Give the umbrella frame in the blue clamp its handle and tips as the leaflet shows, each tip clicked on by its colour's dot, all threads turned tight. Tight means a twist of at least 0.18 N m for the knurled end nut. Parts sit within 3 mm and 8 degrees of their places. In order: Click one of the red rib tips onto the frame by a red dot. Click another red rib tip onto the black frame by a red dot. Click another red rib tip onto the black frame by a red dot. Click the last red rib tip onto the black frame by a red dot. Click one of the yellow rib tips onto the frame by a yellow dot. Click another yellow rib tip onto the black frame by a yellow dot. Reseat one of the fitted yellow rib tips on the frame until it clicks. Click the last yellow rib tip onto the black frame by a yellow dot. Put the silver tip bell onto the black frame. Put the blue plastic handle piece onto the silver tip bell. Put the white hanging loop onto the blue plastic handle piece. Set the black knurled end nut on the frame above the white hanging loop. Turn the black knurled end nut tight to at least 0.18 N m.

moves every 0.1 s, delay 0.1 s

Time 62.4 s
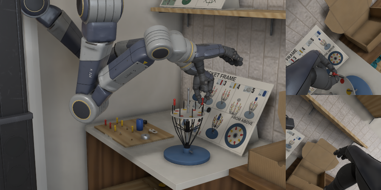C514 R550559531551582527572442539096t515488623i521606624m504606625r487607622l472604602e456581534 L549596599500600500406500466000t515462624i516445625m507455563r490457556l478458551e453561619

hold
L499502500
L500505501
L499506501t504487495
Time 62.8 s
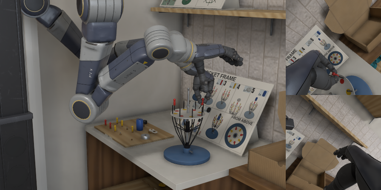C514 R550559530551582527572442539096t515488623i521606624m504606625r487607622l472604602e456581534 L550597599500600500406500466000t513462624i516445625m507455563r490457556l478458551e453561619

L498505500
L498505500
L498504500
L498503500
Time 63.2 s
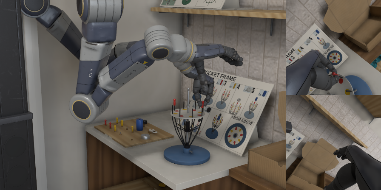C514 R550559530551582527572442539096t515488623i521606624m504606625r487607622l472604602e456581534 L550599599500600500406500466000t515462624i516445625m507455563r490457556l478458551e452562619

hold
hold
hold
hold
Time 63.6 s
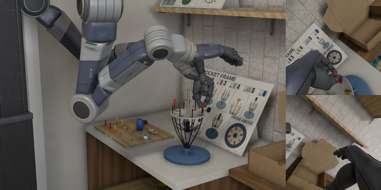C514 R550559530551582527572442539096t515488623i521606624m504606625r487607622l472604602e456581534 L550600599500600500406500466000t515462624i516445625m507455563r490457556l478458551e452562619

L498500499
L498502499
L498504500
L498504500
hold
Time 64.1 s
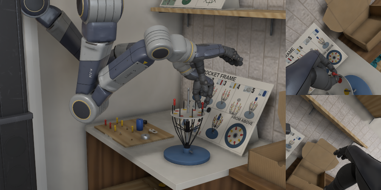C514 R550559530551582527572442539096t515488623i521606624m504606625r487607622l472604602e456581534 L550600599500600500406500466000t515462624i516445625m507455563r490457556l478458551e452563619

hold
L499501500t502490497i502510496
L499500500t501497499i501503499
Lt500501500i500499500
